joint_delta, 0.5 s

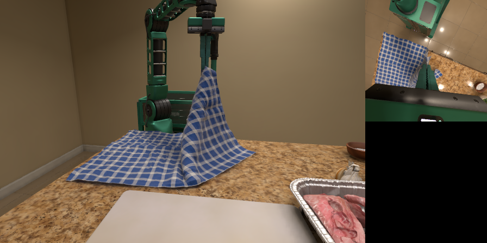R joints -52 -2 -11 90 -13 92 41, 573 233 1203, -1 0 -100, -24 97 0, 2. Camera 1426 323 1207, -95 -20 -25, -20 98 0

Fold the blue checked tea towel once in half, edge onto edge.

R689460656558556475396498
